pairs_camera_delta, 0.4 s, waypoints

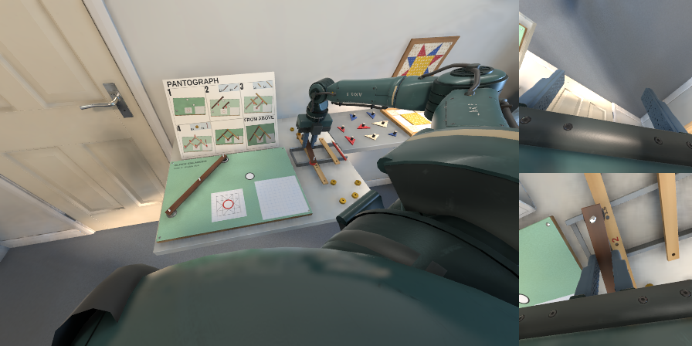R 190 -112 701, 0 66 76, 100 -5 4, 19. L -531 117 170, 0 66 75, -82 43 -38, 110. Base. Head -35 49. Camera 534, 0 -66 -75

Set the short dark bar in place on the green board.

R: position x=-129 y=+61 z=-52 rotation rx=-0.1 ry=+11.2 rz=+12.5 grip=-19 | L: position x=+0 y=+0 z=+0 | base forward=+0 left=+0 turn_left=+0.0
